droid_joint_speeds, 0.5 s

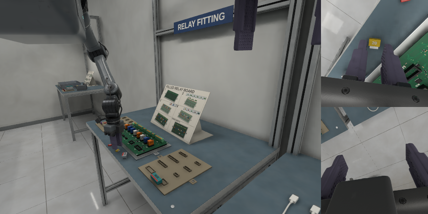R joints -8 131 7 137 -56 24 150, 329 -360 462, 0 0 -100, 0 -100 0, 94. L joints 26 63 -99 113 -24 -45 64, 152 284 28, 2 -1 -100, 74 67 1, 25. Torso joints 619. Base. Camera 115 -525 443, 31 91 -28, 94 -34 -4

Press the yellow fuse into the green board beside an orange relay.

[0.00, 0.00, 0.00, 0.00, 0.00, 0.00, 0.00, 0.00, -0.02, 0.22, -0.40, 0.06, 1.09, 0.36, -2.14, 0.70, -0.001, 0.000, 0.000, 0.000]
